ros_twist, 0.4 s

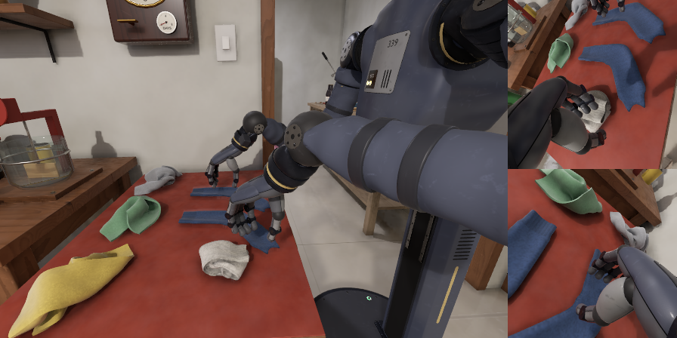R 507 -149 853, 0 -2 -100, 99 -11 0, 51, tips 15 14 124, 21 80 125, 4 80 125, -12 79 121, -28 81 109. L 402 169 894, 0 1 -100, -73 69 1, 34, tips 15 -23 124, 21 -71 125, 4 -72 125, -12 -71 121, -28 -73 109. Base. Camera 417 548 1161, -1 -94 -35, -100 2 -3

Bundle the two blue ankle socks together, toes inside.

right_twist: {linear: {x: 0.096, y: 0.108, z: 0.015}, angular: {x: 0.03, y: 0.01, z: 0.13}}
right_gripper: {position: 0.038}
right_thumb: {thumb_x: 0.000, thumb_y: 0.016, thumb_z: 0.000}
right_index: {index_x: 0.000, index_y: -0.017, index_z: 0.001}
right_middle: {middle_x: -0.002, middle_y: -0.018, middle_z: 0.000}
right_ring: {ring_x: 0.000, ring_y: -0.012, ring_z: 0.000}
right_little: {little_x: 0.000, little_y: -0.009, little_z: 0.000}
left_twist: {linear: {x: -0.024, y: -0.090, z: -0.028}, angular: {x: -0.01, y: 0.00, z: -0.38}}
left_gripper: {position: 0.029}
left_thumb: {thumb_x: 0.000, thumb_y: 0.005, thumb_z: 0.002}
left_index: {index_x: 0.000, index_y: 0.001, index_z: 0.002}
left_middle: {middle_x: -0.002, middle_y: 0.002, middle_z: 0.002}
left_ring: {ring_x: 0.000, ring_y: 0.002, ring_z: 0.000}
left_little: {little_x: 0.000, little_y: 0.000, little_z: 0.000}
cmd_vel: {linear: {x: 0.000, y: 0.000}, angular: {z: 0.000}}
